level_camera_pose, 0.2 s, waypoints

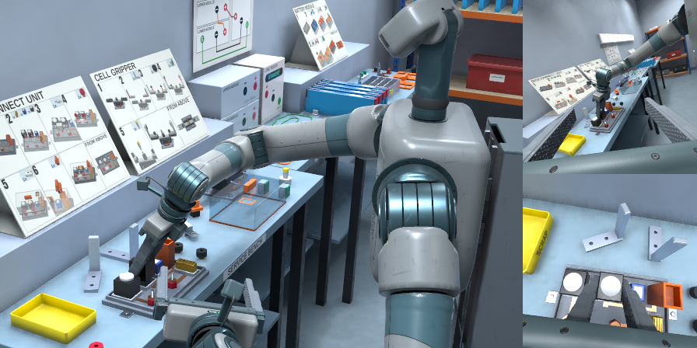R -241 809 1506, -43 88 19, 40 0 92, 40. L -65 595 1059, -11 7 99, 98 18 10, 128. Base. Camera 868, 2 36 93, 100 -4 0
R440702626457588519540500592040 L484649515489507599598518510128 B500500500

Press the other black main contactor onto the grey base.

R440702626457588518540500592029
